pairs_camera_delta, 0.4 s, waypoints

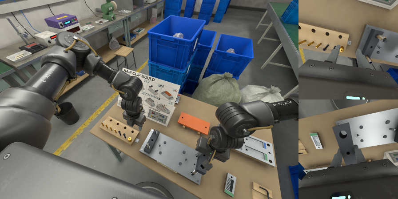R 250 260 550, 0 66 76, -90 -32 28, 36. L -76 153 682, 0 65 76, 88 35 -31, 50. Base. Camera 754, 0 -66 -76

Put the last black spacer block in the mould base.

R: position x=-2 y=+15 z=+12 rotation rx=+0.0 ry=+1.5 rz=+1.7 grip=-35 | L: position x=+0 y=+0 z=-1 rotation rx=+0.2 ry=-0.2 rz=+0.0 | base forward=+0 left=+0 turn_left=+0.0
